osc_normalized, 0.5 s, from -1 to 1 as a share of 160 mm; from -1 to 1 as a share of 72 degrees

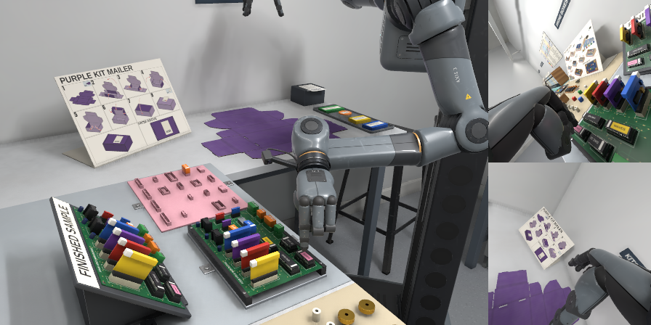R 508 -196 1239, 0 0 -100, 100 0 0, 96, tips 17 -13 122, 29 106 123, 6 107 125, -18 107 121. L 222 600 913, -10 39 -91, 25 -88 -41, 0, tips 23 -44 81, 24 -48 124, 6 -44 75, -13 -40 67. Base. Camera 159 1225 1342, 26 -88 -41, -96 -28 0

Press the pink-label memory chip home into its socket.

[0.000, 0.000, 0.000, 0.000, 0.000, 0.000, -1.00, 0.000, 0.000, 0.000, 0.000, 0.000, 0.000, 0.000, 0.000, 0.000, 0.000, 0.000, 0.000, 0.001, 0.000, -0.048, 0.000, 0.000, 0.000, 1.00, 0.000, 0.000, 0.000, 0.000, 0.000, 0.000, 0.000, 0.000, 0.000, 0.000, 0.000, 0.000, 0.000, 0.000, 0.000]
